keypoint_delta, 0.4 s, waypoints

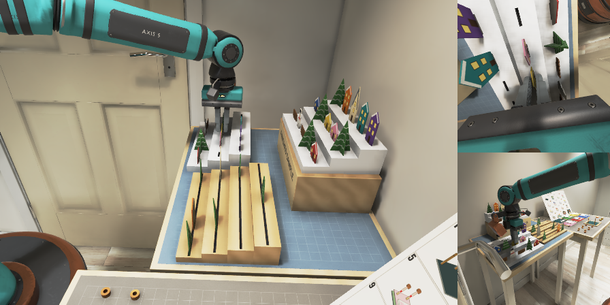R -10 405 796, 0 100 0, -100 0 6, 11. Camera 475, 1 53 85, 100 -2 0

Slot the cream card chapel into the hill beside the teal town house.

R500481494505500500495499500
